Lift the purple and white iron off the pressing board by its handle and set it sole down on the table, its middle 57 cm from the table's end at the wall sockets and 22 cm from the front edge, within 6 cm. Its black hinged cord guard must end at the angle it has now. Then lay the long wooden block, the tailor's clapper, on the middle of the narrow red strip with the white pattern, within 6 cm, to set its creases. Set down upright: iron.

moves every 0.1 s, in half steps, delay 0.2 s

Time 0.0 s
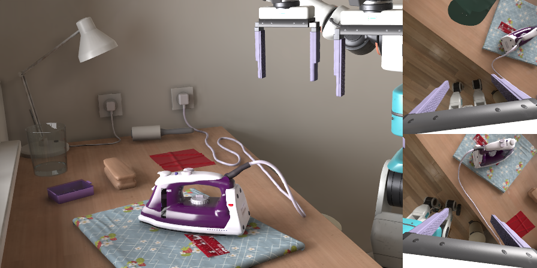C514 R552565627500600500415500553128e550509701 L586564557500600500416500554128e659509543

hold
R493508505
R479520513500502500500
R463536525500510500500
R448550535500520500500e498556531
R442556538500528500500e516530534
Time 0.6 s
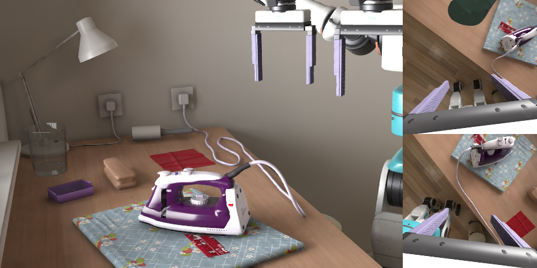C514 R549568629500600500416500555128e549512702 L586564557500600500416500554128e659509543

R440556536500534502500e528500529
R437556526502536502500
R433556514502538502500
R433552494500538502500
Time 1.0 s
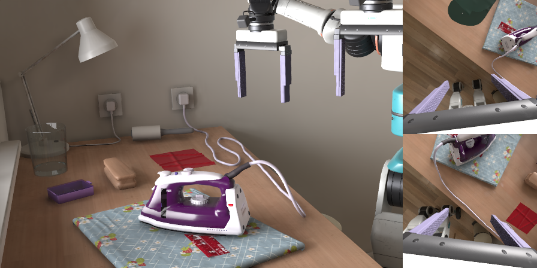C514 R536581636500600499431501572128e551520709 L586564557500600500416500554128e659509543

R434544472500536502500
R445534461500532502500
R460522457500526502500
R470512457498522502500
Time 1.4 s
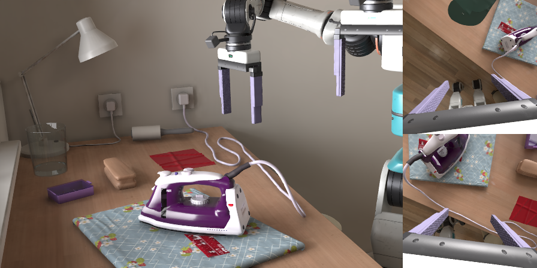C514 R520592632501600500456500590128e543527703 L586564557500600500416500554128e659509543

R472510457498522502500e455634443
R472508451500524500500e459654418
R474506439500526500500e468606405
R475502429500530502500e475546412
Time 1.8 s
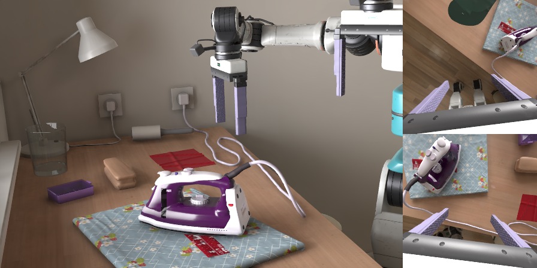C514 R514595622501600500473501596128e534553690 L586564557500600500416500554128e659509543

R472500423500534502500e478510418
R468502419500536502500e482500420
R467504417500536502500e486496417
R469504413498534502500e490488419
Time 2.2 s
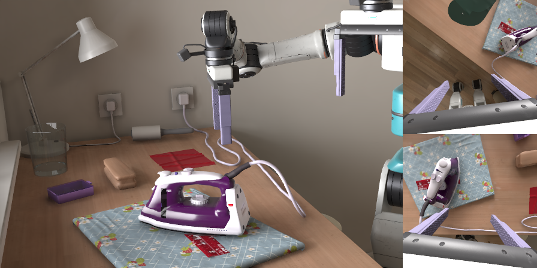C514 R509595608501600500495500600128e530559675 L586564557500600500416500554128e659509543

R466504408498532502500e494476418
R464510406498524500500e497466416
R464516408498512500500e504464417
R469522427498506502500e507476431
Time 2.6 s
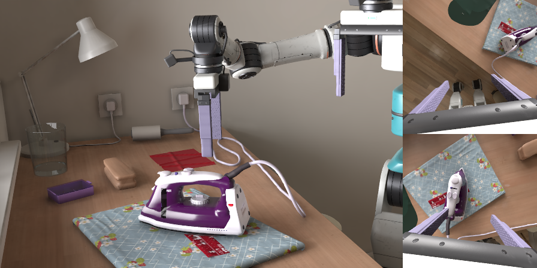C514 R501597585501600501522499598128e528554650 L586564557500600500416500554128e659509543

R480528454
R491526479
R495514493
hold
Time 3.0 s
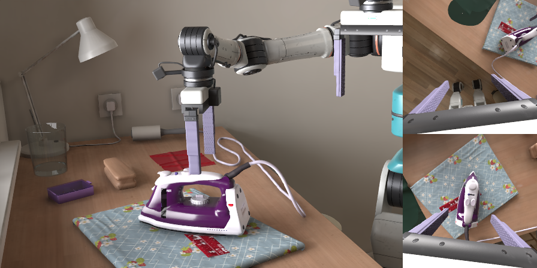C514 R497602574501600501525499597128e530552639 L586564557500600500416500554128e659509544

R500500500
hold
hold
R502516500500500500485
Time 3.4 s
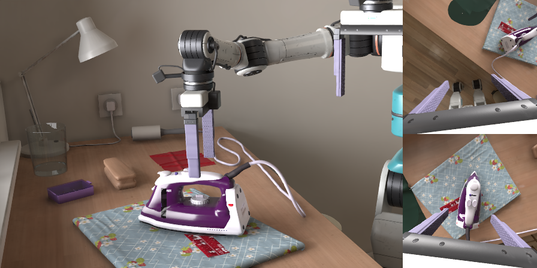C514 R497602574500600500525500597128e529552639 L586564557500600500416500554128e659509544

R504532498500500500460
R504546499500500500460
R502552500498500500460
R500546500500500500460
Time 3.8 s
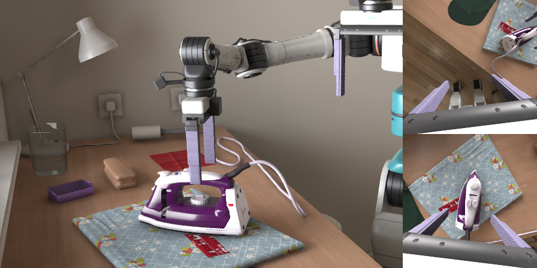C514 R497608573500600500525500597113e530555640 L586564557500600500416500554128e659509544

R500530500500500500464
R502514498
hold
R500500500
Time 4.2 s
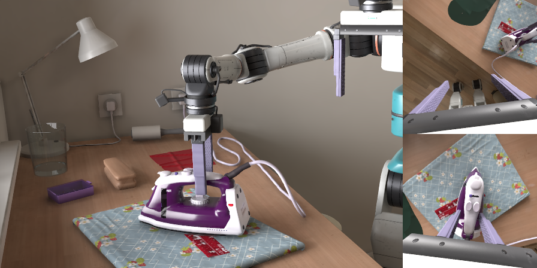C514 R497616573500600500525500597055e530558641 L586564557500600500416500554128e659509544

R500500500500500500462
hold
hold
hold
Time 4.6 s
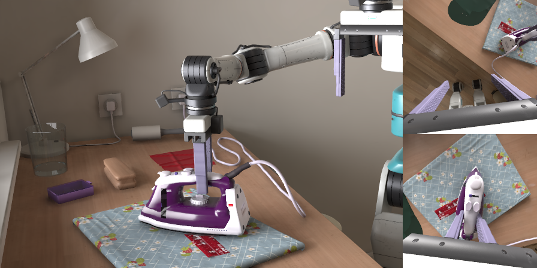C514 R498616573500600500525500597033e530558641 L586564557500600500416500554128e659509544

hold
hold
R500484500
R500468502
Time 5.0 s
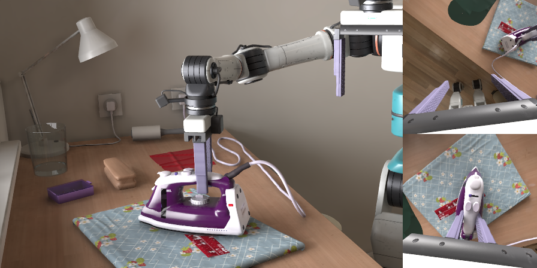C514 R497616573500600500525500597033e530558641 L586564557500600500416500554128e659509544

R499452510500504500500
R501446522498510502500
R502452544500520502500
R502468562500528502500
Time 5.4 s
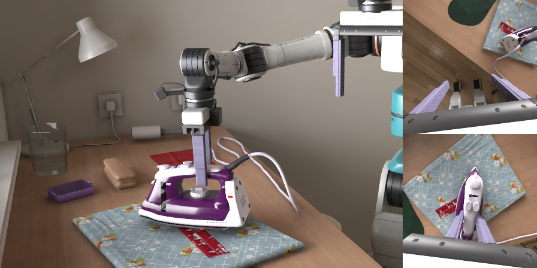C514 R497610575501600500527500596033e529556641 L586565557500600500416500554128e659509544

R503482574500532500500
R502490580500534500500
R501492585500536500500
R501492585500536500500
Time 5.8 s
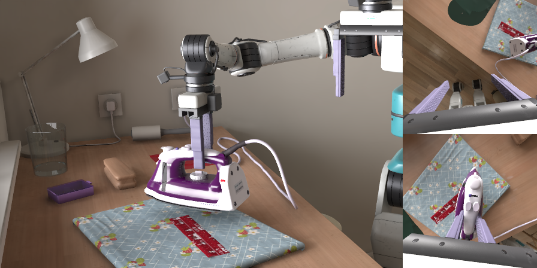C514 R498606589500600499547500588033e527555655 L586564557500600500416500554128e659509544

R501492585502534500500
R500492583502534500500
R499494585502536502500
R499494587502536502500
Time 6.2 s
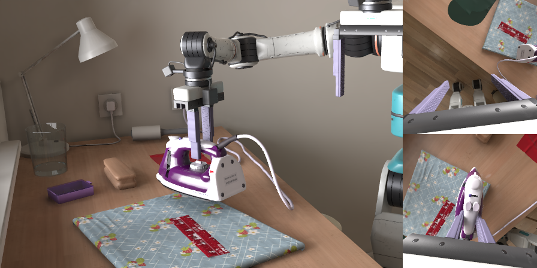C514 R497606608500600499570500572033e528553673 L586564557500600500416500554128e659509544

R499492587500534500500
R499492585500534500500
R501492585502532500500
R506494582502526500500
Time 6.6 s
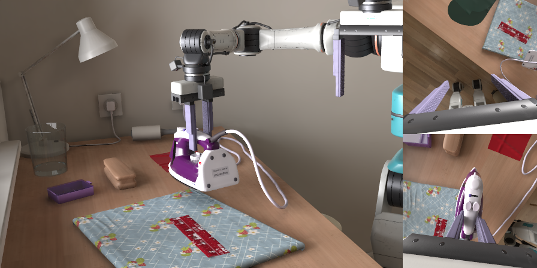C514 R496607629500600499589501546033e535545694 L586564557500600500416500554128e659509544

R520496576502510500500
R533500568502494502500
R544502561502480502500
R547502555504470499500
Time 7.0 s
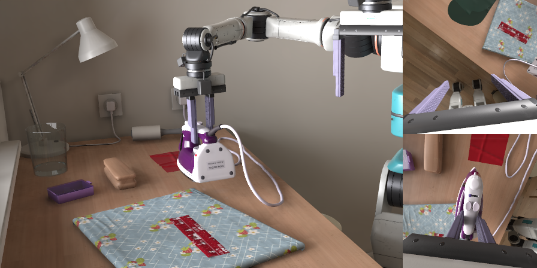C514 R499608645500600499593501537033e542538704 L586564557500600500416500554128e659509544

R536502544504466498500
R520502532502464500500
R507500521500464500500
R498498516502464500500
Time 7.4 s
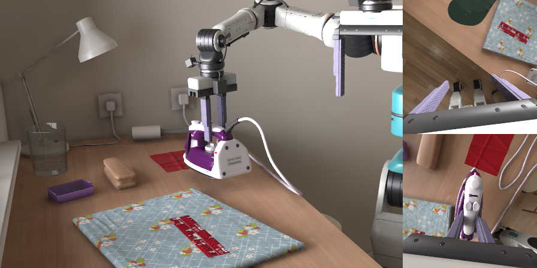C514 R507610656500600500582500557033e552530714 L586564557500600500416500554128e659509544

R494498513502466502500
R493498511502466502500
R492496513502464502500
R492498515502464502500
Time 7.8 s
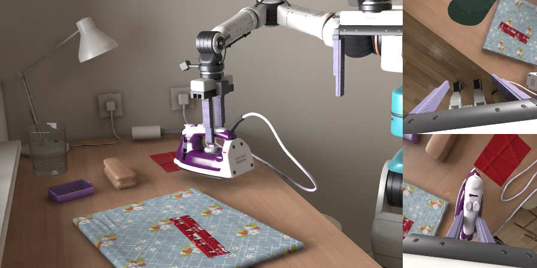C514 R506612659500600500560500580033e554529715 L586565557500600500416500554128e659509544

R490502515500466502500
R490506513500466500500
R491512511500472500500
R495518509502480502500
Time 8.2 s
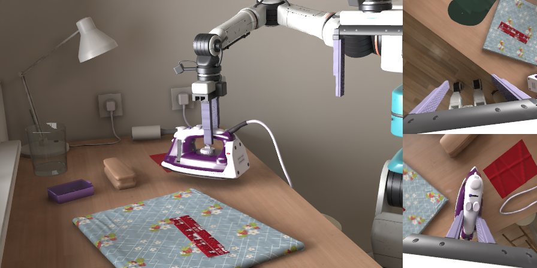C514 R504614662500600500536500593033e554529715 L586564557500600500416500554128e659509544

R497514504502488502500
R500510500
R500508500
R502506502
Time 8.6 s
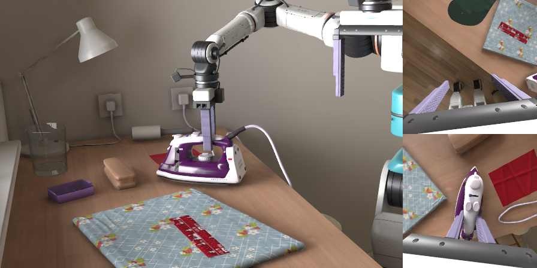C514 R503619663500600500526500597033e553529715 L586564557500600500416500554128e659509544

R502504502
hold
hold
hold
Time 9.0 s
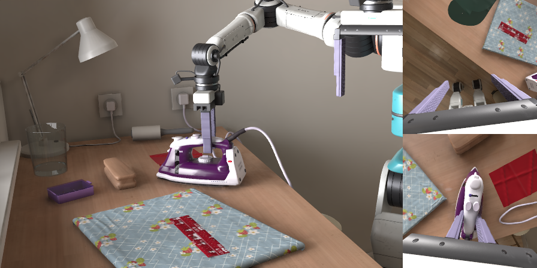C514 R502620663500600501526499596033e552530714 L586564557500600500416500554128e659509544

hold
hold
hold
hold
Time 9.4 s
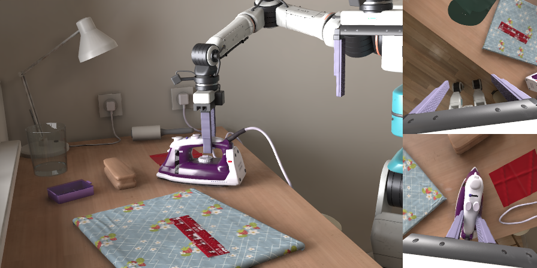C514 R502620663500600501526499596033e552530714 L586565557500600500416500554128e659509544

R502508502498500500533
hold
R502506504
R503504506
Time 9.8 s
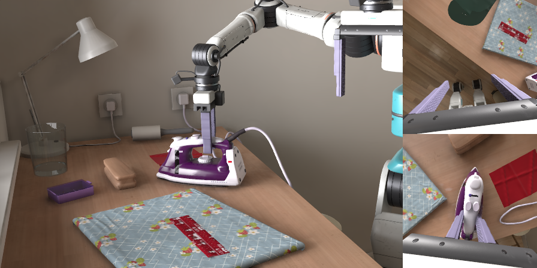C514 R502620663499600501526500596033e552530714 L586564557500600500416500554128e659509544

R502502504498500498500
R502494500
R502482500e505504505
R500466500
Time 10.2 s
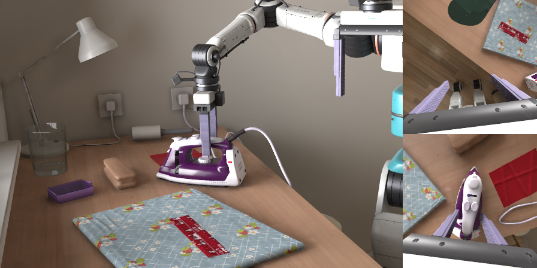C514 R503620664500600500526500596066e553530715 L586564557500600500416500554128e659509544

R500446500
R496434501
R478442501500504502500
R456458504502510504503
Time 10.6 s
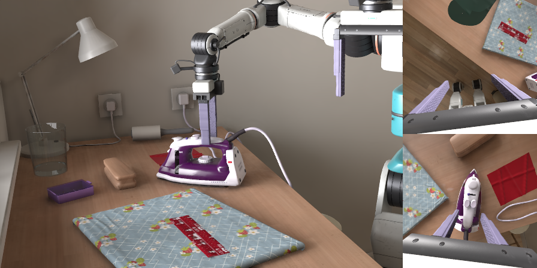C514 R503611664500600500526500596066e554529716 L586564557500600500416500554128e659509544

R440478506503520506500
R431492509503528510509
R429498509505532511500
R428500507505532511508
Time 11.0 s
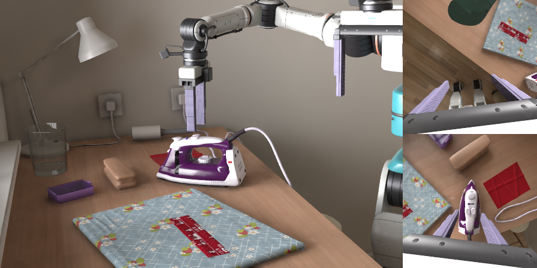C514 R490603665495600502540500592074e550531712 L586564557500600500416500554128e659509543

R428502507503532512500
R429502509502532514507
R427500509502530514500
R427498509502530514506
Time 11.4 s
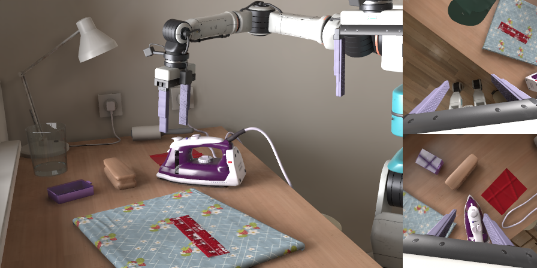C514 R474603666488599506562502579089e543536706 L586564557500600500416500554128e659509543

R428500507500532516500
R428502507500532516507
R429510509500530516500
R431520509500530516507
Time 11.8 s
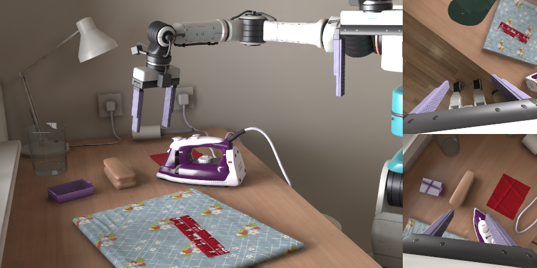C514 R460603668481598510576508564102e538541700 L586564557500600500416500554128e659509543

R437532508498530516500
R446544507498528516503
R461562507500520514500
R472572505499512508500
